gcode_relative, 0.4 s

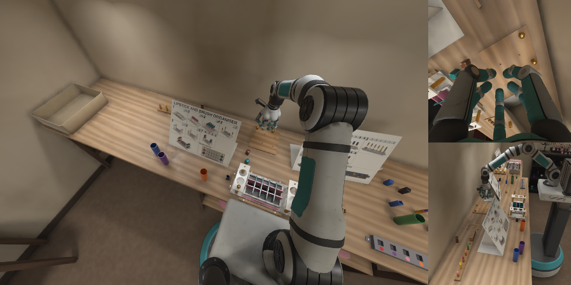R 668 148 968, -1 0 -100, 12 -99 0, 32, tips 0 -24 147, 23 -8 146, 14 19 147, -14 19 146, -23 -7 146. Base. Camera 9 214 1676, 52 20 -83, 36 -93 0

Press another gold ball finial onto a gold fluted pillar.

G91 G1 X76.7 Y26.5 Z-10.5 A0.0 B0.2 C0.6 S31.7
